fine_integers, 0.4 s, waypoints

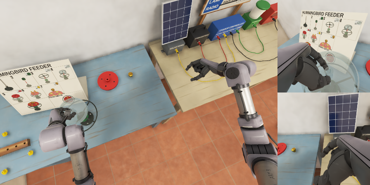R 521 -331 228, -9 62 -78, 99 0 -11, 32, tips 15 14 125, 23 78 126, 5 44 74, -11 40 66, -27 38 59. L 412 302 196, 35 -29 -89, -53 -85 7, 5, tips 15 -32 124, 22 -60 125, 5 -45 63, -12 -42 56, -28 -39 51. Base. Camera 215 -8 855, 36 -5 -93, -15 -99 0
52072,-33102,22764,-18335,-17685,-5254,3198,1475,1393,12489,2330,7823,12605,500,4358,7427,-1127,3969,6585,-2705,3762,5911,41222,30165,19575,27788,-7687,6274,536,1473,-3227,12415,2164,-6041,12496,500,-4485,6276,-1170,-4202,5568,-2756,-3935,5139,0,0,0

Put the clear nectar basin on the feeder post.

52089,-33090,22764,-18337,-17686,-5253,3192,1486,1337,12489,2348,7812,12604,500,4360,7379,-1156,4030,6537,-2712,3779,5910,40909,30222,18352,27315,-7468,6696,0,1767,-4528,12047,2077,-4889,12047,500,-4494,6279,-1157,-4206,5560,-2733,-3942,5132,1,23,-1
